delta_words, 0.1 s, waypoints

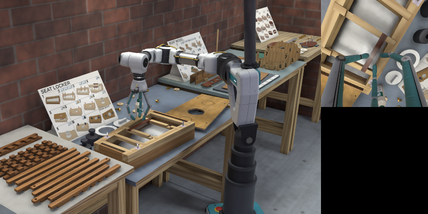R -100 846 1953, -1 100 -2, -81 0 59, 39, tips 0 -26 199, 22 13 200, -22 13 199. Base. Camera 971, 0 37 93, 100 -1 0

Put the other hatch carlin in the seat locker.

R right 1 up 34 tipaway 1 tipright 1 close 1t500500500i500500500m500500500 B500500500
